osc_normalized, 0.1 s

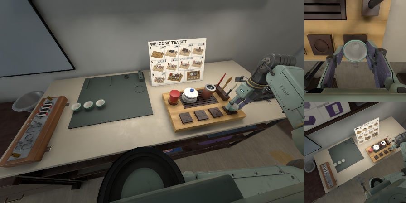R 482 -520 85, 0 1 -100, 1 -100 -1, 51. Base. Head -11 50. Camera 231 -15 528, 63 -12 -77, -19 -98 0

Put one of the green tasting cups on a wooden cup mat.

[0.000, 0.000, 0.000, 0.000, 0.000, 0.000, -0.02, 0.000, 0.000, 0.000, 0.000, 0.000]
